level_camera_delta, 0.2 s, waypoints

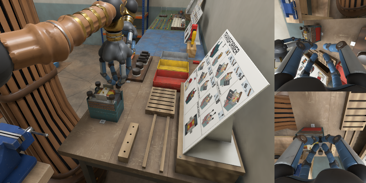R -87 371 612, -1 100 -1, 51 0 -86, 20, tips 0 -20 179, 20 0 179, 1 19 178, -19 0 178. L -86 337 818, -17 71 -68, -56 50 66, 35, tips 0 28 179, 27 0 179, 0 -28 179, -28 0 178. Base. Camera 542, 0 58 82, 100 0 0

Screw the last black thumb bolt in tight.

R501501501501457500501t500500500i500500500m500500500r500500500 L500500500500500500501t500500500i501500500m500500500r500500500 B500500500
